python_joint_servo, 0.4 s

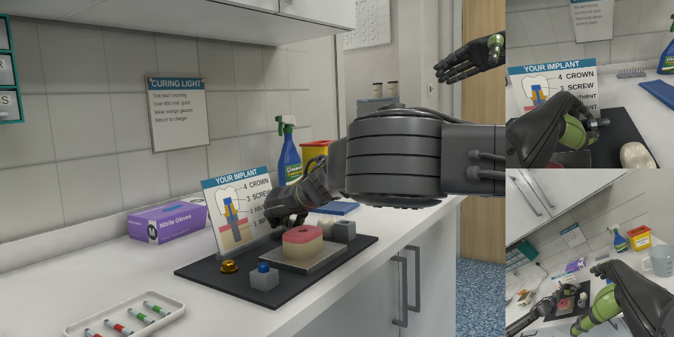R joints 78 45 -22 107 -96 82 -96, 479 -144 357, 9 89 -45, 99 -11 -2, 96, tips 15 -12 123, 21 106 124, 4 106 125, -13 107 122, -28 104 102. L joints 97 41 -108 83 40 -36 109, 699 189 46, 41 -42 -81, -88 -41 -24, 9, tips 15 -30 124, 15 -65 125, 7 -44 64, -10 -41 57, -21 -41 52. Torso joints 356. Camera 77 753 292, 79 -60 -14, -61 -79 -7
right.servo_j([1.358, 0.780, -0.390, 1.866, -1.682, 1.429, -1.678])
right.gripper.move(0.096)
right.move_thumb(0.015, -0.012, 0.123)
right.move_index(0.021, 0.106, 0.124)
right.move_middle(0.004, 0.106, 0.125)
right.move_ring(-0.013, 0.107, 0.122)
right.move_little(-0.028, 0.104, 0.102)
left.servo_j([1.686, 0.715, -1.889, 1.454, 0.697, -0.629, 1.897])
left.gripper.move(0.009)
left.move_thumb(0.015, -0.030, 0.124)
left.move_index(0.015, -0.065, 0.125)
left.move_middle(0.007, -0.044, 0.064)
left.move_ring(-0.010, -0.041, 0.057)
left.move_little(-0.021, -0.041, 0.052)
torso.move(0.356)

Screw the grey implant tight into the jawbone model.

right.servo_j([1.356, 0.781, -0.390, 1.868, -1.683, 1.428, -1.678])
left.servo_j([1.855, 0.675, -2.010, 1.458, 0.884, -0.660, 1.584])
left.gripper.move(0.000)
left.move_thumb(0.016, -0.043, 0.121)
left.move_index(0.017, -0.052, 0.122)
left.move_middle(0.007, -0.045, 0.063)
left.move_ring(-0.011, -0.042, 0.056)
left.move_little(-0.021, -0.042, 0.051)
